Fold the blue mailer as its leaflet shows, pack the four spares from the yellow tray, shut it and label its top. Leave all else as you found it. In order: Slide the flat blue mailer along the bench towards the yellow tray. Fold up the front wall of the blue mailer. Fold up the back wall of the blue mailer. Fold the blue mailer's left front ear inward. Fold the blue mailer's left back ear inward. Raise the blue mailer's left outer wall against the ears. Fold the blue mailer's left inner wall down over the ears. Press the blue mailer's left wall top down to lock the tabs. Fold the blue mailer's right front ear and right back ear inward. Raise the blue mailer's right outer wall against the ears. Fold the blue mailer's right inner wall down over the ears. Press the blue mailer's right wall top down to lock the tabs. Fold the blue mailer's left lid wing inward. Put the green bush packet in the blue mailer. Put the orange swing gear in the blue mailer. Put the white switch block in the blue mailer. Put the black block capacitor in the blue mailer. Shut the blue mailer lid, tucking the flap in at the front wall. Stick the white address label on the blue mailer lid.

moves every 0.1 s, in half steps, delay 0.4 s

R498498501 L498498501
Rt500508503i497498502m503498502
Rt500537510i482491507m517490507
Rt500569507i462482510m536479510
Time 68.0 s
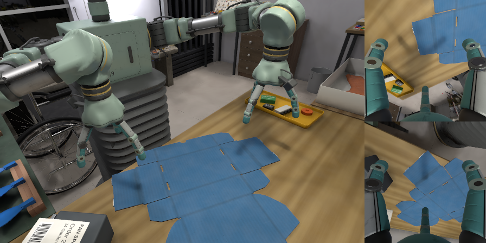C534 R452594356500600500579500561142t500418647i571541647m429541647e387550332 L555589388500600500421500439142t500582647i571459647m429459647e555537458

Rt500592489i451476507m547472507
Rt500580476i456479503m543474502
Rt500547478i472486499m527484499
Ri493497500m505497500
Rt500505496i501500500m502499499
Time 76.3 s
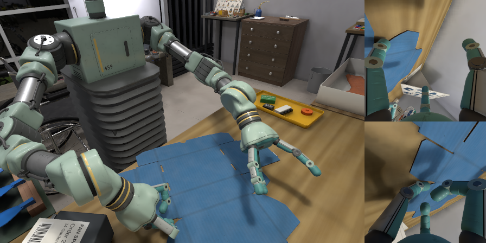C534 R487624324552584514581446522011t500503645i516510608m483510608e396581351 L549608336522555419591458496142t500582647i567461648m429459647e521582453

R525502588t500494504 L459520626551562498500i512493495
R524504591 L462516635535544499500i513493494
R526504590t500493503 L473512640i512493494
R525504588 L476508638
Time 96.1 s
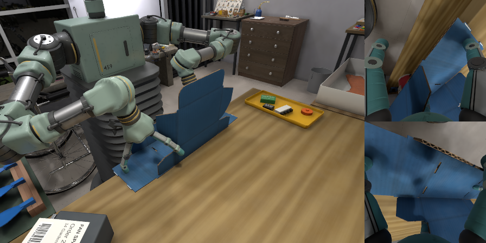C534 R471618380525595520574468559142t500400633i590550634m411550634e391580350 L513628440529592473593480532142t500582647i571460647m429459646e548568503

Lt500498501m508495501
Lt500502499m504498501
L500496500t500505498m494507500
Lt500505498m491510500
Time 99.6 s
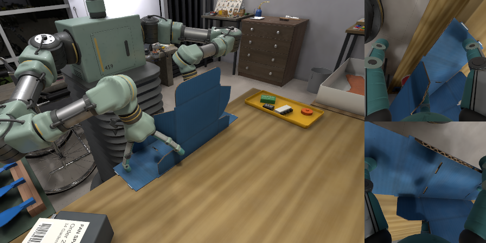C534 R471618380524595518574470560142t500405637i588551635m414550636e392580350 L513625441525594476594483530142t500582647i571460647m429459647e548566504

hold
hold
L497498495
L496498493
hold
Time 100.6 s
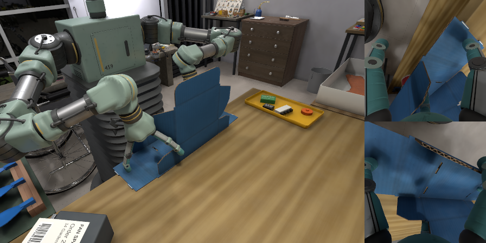C534 R471618380523596517575471560142t500406638i586550635m415549637e392579350 L513625441525594476594483530142t500582647i571460647m429459647e548566503

Rt500499500i499499501m500500501 L524432527t500489500i491505500m509506500
Rt500502501i495497503m503498502 L529420531t500492499i492505499m509505499
L532418532t500494500i491505500m509505500
Rt500503503i494496504m505497503 L533418529499496503500t500495500i491505500m509505500
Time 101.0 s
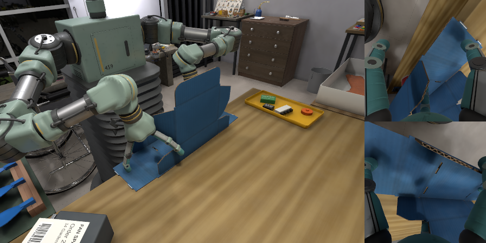C534 R471618380523596517575471560142t500406638i588551634m414550636e392579350 L514622442525594476594483530132t500574647i564463647m436463647e548565505

L538424519501488516500t500494500i490505500m510506500
L543434504500476531500t500493500i491505500m510506500
Rt500503502 L546452483501466547500t500492500i491505500m510506500
L545470469502458556500t500492500i491506500m510506500
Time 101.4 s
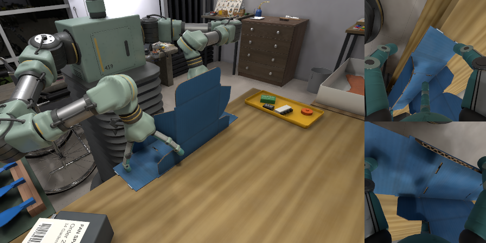C534 R471618380523596517575471560142t500406638i585550635m416549637e392579350 L519610447525594476594483531110t500565647i554469647m447469647e549557514

L542484462501454561500t500492500i491505500m504502500
L541494460501454561500t500492500i496503500m504502500
Ri497498502m502499501 L536514468500460552500t500492500i497502500m503501500
Rt500501501i498499501m500499500 L531532478500468540500t500500499m502501500
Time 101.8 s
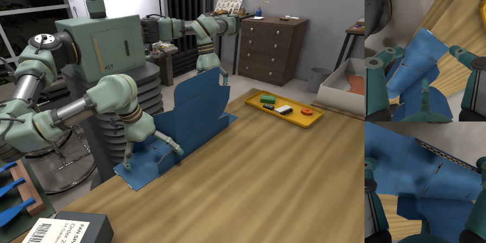C534 R471618380523596517575471560142t500406639i585549636m417548637e392579350 L527601446505598480587506548084t500555647i542476647m459477647e549555521

Ri500499500m499500499 L522548491500480526500t500491499i486508497m514508497
Rt500500501m498501499 L516552499t500497500i499501500m501501500
Rt500502501i498498502m501499501 L510554505t500490500i490506498m510506498
Rt500503502i495497504m503498503 L507550507t500499501i506497501m494497501
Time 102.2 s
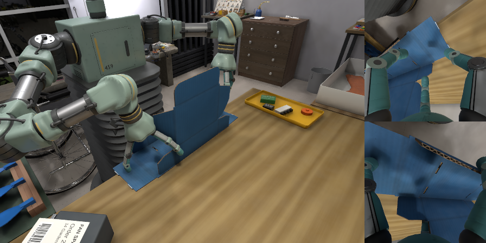C534 R471618380523596517575471560142t500406639i585550636m417548637e392579350 L531603441483596479572527564075t500547646i538478647m462478647e549561521

L503536505
R494520499t500504503i494496504m505497503
Ri496497503m504498502 Li503498500
Rt500503502i498498502m502499501 L499500498t500501500
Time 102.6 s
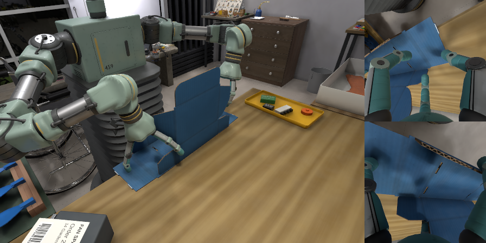C534 R471618380523596517575471560142t500406639i585549636m416549637e392579350 L534613442478595478567532567061t500541647i532482646m468481646e548566523

Rt500502501i499499501m499500499
Rt500501501i500499500m498500499
Ri500499500m498501499 Li519489500m481489500
Rm499500500 Li517490500m482490500
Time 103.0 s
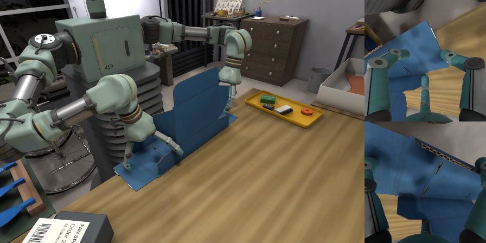C534 R471618380524596517575471560142t500406639i584549636m418548638e392579350 L534614442478595478567531567069t500542647i537479647m463479647e548567524

Rt500503502i497498503m502498502 Li521487498m479488498
Ri497498503m503498502 Li521487495m479488495
Rt500502501i497498502m502499501 Li521488494m479488494
Rt500501501i498498501m501500500 Li518490494m483490494
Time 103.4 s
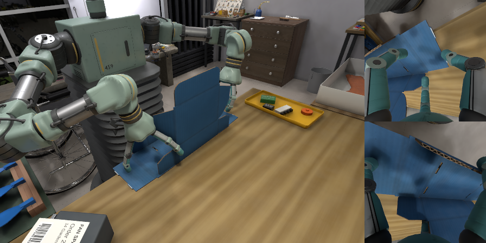C534 R471618380523596517575471560142t500406639i585550635m415549636e392579350 L535614442478595478567531567088t500543647i549472647m451472647e548567524

Ri499499501m500500499 Li513493495m487492495
Rt500502502i498498502m501499501 Li510494496m490494496
Rt500504503i494496504m504497503 Li508495497m492495497
Li507496497m493496497
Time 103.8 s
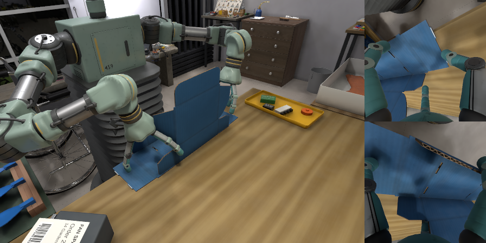C534 R471618380523596517575471560142t500406639i585550636m416549637e392579350 L535614442478595478567531567123t500543647i572458642m428459642e548567524

Li507496497m493496497
Rt500504502 Li507496496m493496496
Rt500503502i497498502m502499501 Li507496496m493496496
Rt500502501i499499501m501500500 Li504498497m495497497
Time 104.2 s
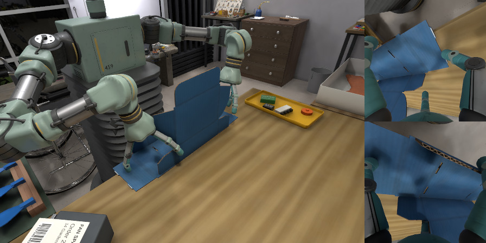C534 R471618380523596517575471560142t500406639i583549637m418548638e392579350 L535614442478595478567531567142t500543647i584451637m416451637e548567524

Rt500501501i501500500m499501499 L495498496i502499498
Rm498501499 L482504483
Rt500502501i499498501m500499500 L467510466m500500499
Rt500503502i496497503m502498502 L453518452m499499499e503510448
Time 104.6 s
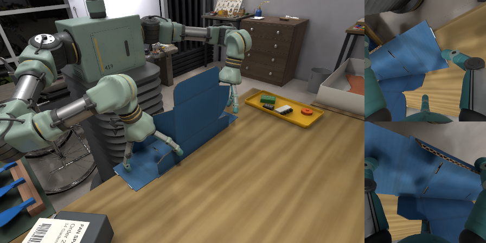C534 R471618380523596517575471560142t500406639i583549636m418548637e392579350 L535614442478595478567531567142t500543647i592447633m407446632e548567524

L449520449m500500499e502512447
Rt500505503i495497504m504498503 L457524458e500516455
Ri495497503 L470526472
L483522485
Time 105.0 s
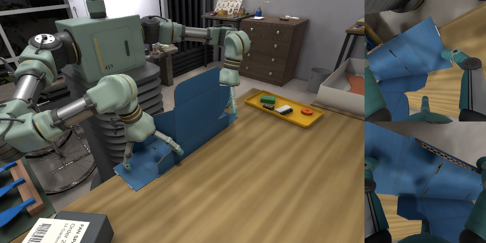C534 R471618380523596517575471560142t500406639i585549636m417548637e392579350 L531616438478595478567531567142t500543647i592447632m407446632e548569520

hold
Rt500503502i498498502m501499501 L495508496500502500500
Ri499499501m500499500
Rt500502502i500499501
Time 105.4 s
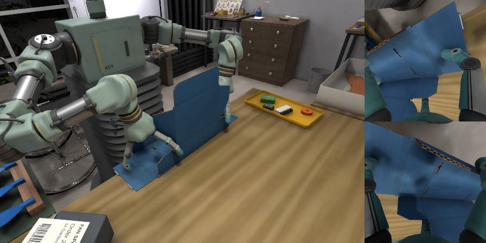C534 R471618380523596517575471560142t500407639i583549637m418548638e392579349 L525620433478595478567531567142t500542646i592447632m408446632e548571514

Rt500502501i500499500m499500499
Rt500501501i500499500 Li489506509m510506509
Ri500499500m499501499 Li480512514m520512514
Rt500503502i497498502m502499501 Li480512513m520512513
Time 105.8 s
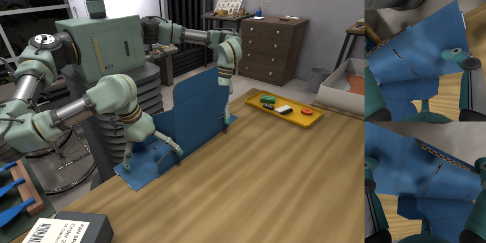C534 R471618380524596517575471560142t500406639i583549637m417548637e392579350 L525620433479595478568530567142t500542646i592447632m408446632e548571514

Rt500505503i495497504m504498503 Li479513511m521512511
Rt500502501i495497503m505497503 Li479513509m521513509
Rt500495497i502501499m498501499 Li479514507m521513507
Rt500494497 Li479515506m521514506
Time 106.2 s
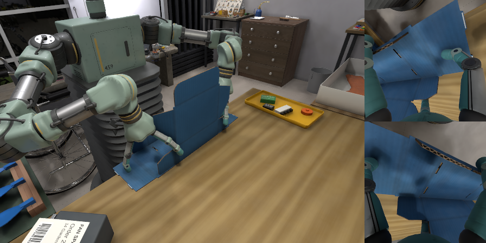C534 R471618380523596517575471560142t500407639i584549636m417548637e392579350 L525620432478595478568531567136t500543646i580453641m420454642e548571514

Rt500493497 Li479515505m522514505
Li479514504m522514503
Rt500493497
Rt500493497
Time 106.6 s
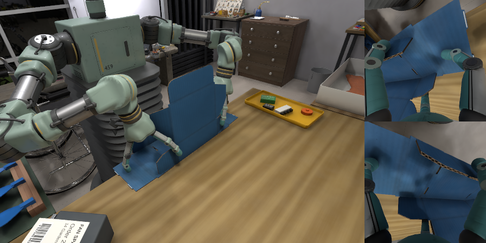C534 R471618380524596517575471560142t500406638i582548638m418548638e392580350 L525620432478595478568531567112t500542646i567462647m437464649e548571514

Rt500492496
hold
Rt500492496 Lm503499498
L500506500i505498498m487490495
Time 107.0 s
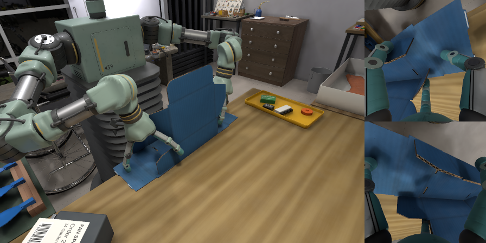C534 R471618380524596517575471560142t500405638i584549637m416549637e392580350 L525619432478595478568531567096t500541646i563463648m451474652e548571514

Rt500493496 L494494494502498496500m494494495
L490488488m500498496
L490486488502500496500m506501498
Rt500499499 Lm510504499
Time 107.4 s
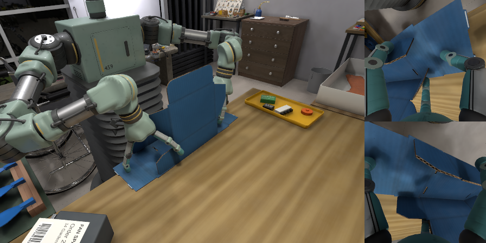C534 R471618380524596517575471560142t500402637i584549637m416549637e392580350 L525620432477595478568532567097t500540646i563463648m450473650e548571514

Rt500500501 L496492498m511505500
Rt500501501m501502500 L497494499m511505500
R497498499500500500500t500502502 L497498499m511505500
Rt500503502 Lt500497499i492502502m504500500
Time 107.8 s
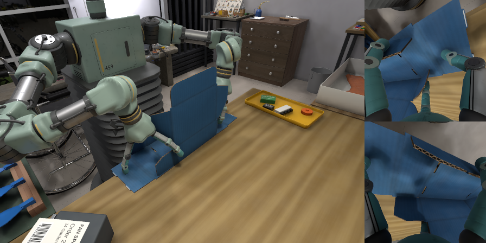C534 R471618379524595518575470559142t500398634i584549637m415547636e391580350 L524619431479596479568529567104t500543647i570462646m449473646e548570511

Rt500503502m501502501
Rt500503501 Lm501499500
Li494501502
Rt500504502 Lt500496500i491503503m506502500
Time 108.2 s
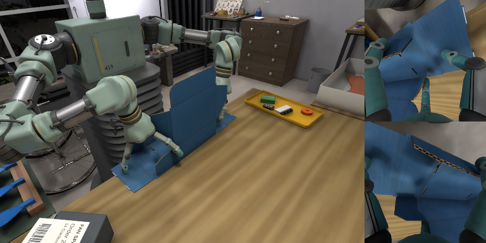C534 R471619379523596516575472559142t500400635i584549636m416549636e392579349 L524619430479596479568529567098t500542647i570462646m457477647e548570511

Lt500482495i470515504m525513495
Lt500470489i451526499m541522485
R499504503504498495500t500504502 L498496501t500471487i449528494m541522481
R499514506511498491500 L498492504502500499500t500485493i461521489m531516483
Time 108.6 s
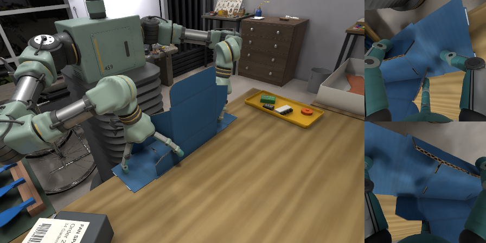C534 R471618379524596517575471559142t500401636i584549636m415550637e392580349 L523619431479596479568529567092t500538646i565465648m456476647e548570511

R497518507511496488500m502500501 L488486496504500495500t500530510i507494497m473483511
Rt500504503m503500501 L472484478509500492500t500532511i521486499m469482513
L455484455515500486500t500529509i527482501m469482512
Rt500507505 L443486444520500480500i520486499
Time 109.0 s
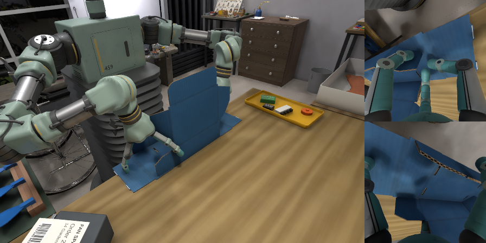C534 R471618379525595519575469559142t500401635i584549636m414549636e391580350 L523618431479596480568529567006t500510635i516492644m496497632e548570511

L440488439520500480500t500503500i513489499
Rt500508506 L438492440517500482500i509491500
Rt500508506 L453496456t500500499i505493500
Rt500509506i497502502 L479498482502498499500i502496501
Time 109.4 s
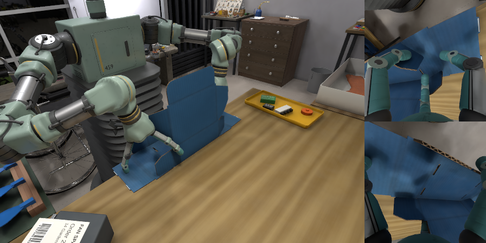C534 R471618380525595519574469560142t500399634i586548636m416548637e391580350 L519616426485598486570521569069t500542647i539479645m465479646e548567501

Rm500501500 L512500516494498506500t500501500i499500501
Rt500509505i496502502 L540500541490500511500i497502501
Rt500510505 L555500560485500514500i496504501
Ri495501502 L557498571480498517500i495504501
